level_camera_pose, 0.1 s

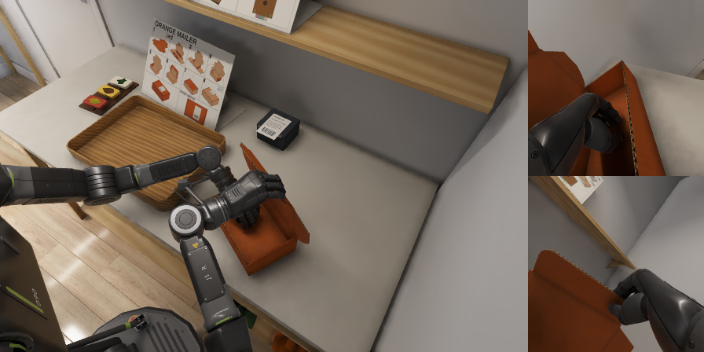R 26 633 467, 68 62 40, 53 -79 32, 0, tips 15 40 123, 23 52 125, 4 52 124, -13 53 122, -28 57 109. L -61 873 512, 15 98 -14, -67 21 71, 15, tips 14 -32 124, 21 -62 125, 4 -62 125, -13 -62 121, -27 -64 109. Base. Camera 894, 1 78 62, 100 -1 0
R507658367568562540553421532000t500500500i500500500m500500500r500500500l500500500 L485718378515598486433521571015t500500500i500500500m500500500r500500500l500500500 B500500500

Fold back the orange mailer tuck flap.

R506663367576548545541412524000t505532483i497481490m501493496r502492496l502496499 L484721378514598485433521571033t500518502
